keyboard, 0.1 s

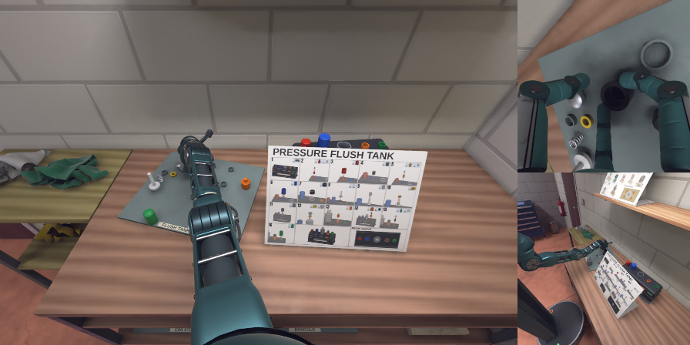R -257 605 671, -23 86 46, 38 51 -77, 42, tips 0 -28 152, 26 15 152, -26 15 152. Base. Camera 651, 0 70 71, 100 0 0

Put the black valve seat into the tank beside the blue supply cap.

> x19 index -2 -1 0 middle 2 -1 0
